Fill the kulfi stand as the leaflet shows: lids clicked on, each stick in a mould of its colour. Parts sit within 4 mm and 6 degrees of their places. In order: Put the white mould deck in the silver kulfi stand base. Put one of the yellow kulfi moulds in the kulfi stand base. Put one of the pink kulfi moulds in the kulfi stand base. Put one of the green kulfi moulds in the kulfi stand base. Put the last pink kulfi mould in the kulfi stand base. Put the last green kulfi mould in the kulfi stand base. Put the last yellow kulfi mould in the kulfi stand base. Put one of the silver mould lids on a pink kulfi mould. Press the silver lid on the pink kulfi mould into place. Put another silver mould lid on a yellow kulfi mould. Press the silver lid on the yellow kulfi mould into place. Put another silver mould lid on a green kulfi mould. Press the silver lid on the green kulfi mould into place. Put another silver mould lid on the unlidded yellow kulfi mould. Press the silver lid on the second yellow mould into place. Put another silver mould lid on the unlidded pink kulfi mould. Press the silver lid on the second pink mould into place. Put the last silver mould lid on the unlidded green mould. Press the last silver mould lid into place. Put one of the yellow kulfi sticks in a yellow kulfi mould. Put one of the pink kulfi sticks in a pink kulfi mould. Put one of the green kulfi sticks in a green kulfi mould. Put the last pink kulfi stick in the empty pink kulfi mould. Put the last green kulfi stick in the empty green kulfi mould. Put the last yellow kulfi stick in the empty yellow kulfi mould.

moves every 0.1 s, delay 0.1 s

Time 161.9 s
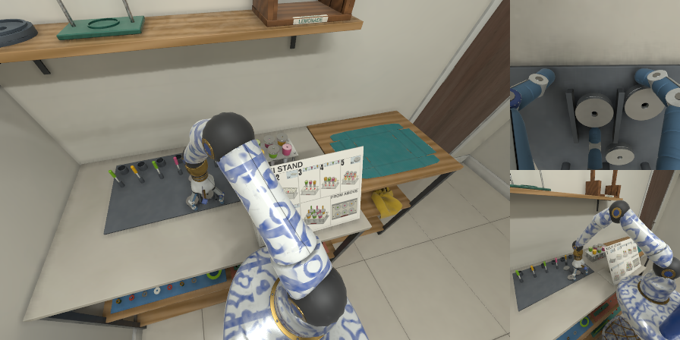C550 R451687366500600500403500525108t500438647i554531647m446531647e488567322 E486550

R502500492e501496496
R502499494e501496497
Re500499499
hold
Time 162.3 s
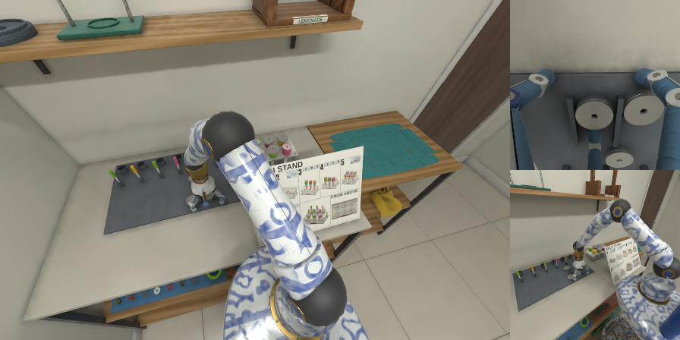C550 R451687364500600500403500525108t500438647i554531647m446531647e488566321 E486550

hold
Rt500508500i496498500m504498500
hold
Ri496498500m504498500
Rt500501500i496498500m504498500
